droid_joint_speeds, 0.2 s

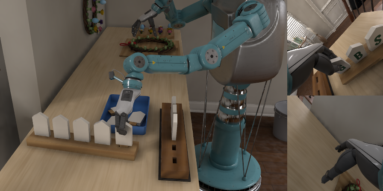R joints 54 38 -36 128 38 -107 51, 479 -197 203, 0 0 -100, 100 0 0, 96, tips 15 -12 123, 21 106 124, 4 106 125. L joints 66 32 -10 39 -5 -78 57, 605 594 98, 0 0 -100, -26 -97 0, 7, tips 15 -35 123, 23 -57 125, 8 -58 124. Torso joints 294. Base. Camera 611 1462 658, -7 -89 -45, -100 7 2

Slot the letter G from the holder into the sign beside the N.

[0.00, 0.00, 0.00, 0.00, 0.00, 0.00, 0.00, 0.00, 0.000, 0.000, 0.000, 0.000, 0.000, 0.000, 0.000, 0.000, 0.000, 0.07, 0.04, 0.01, 0.17, 0.01, -0.21, -0.09, 1.00, 0.000, 0.000, 0.000, -0.002, 0.005, -0.006, 0.000, 0.000, 0.000, 0.000, 0.000, 0.000, 0.00]
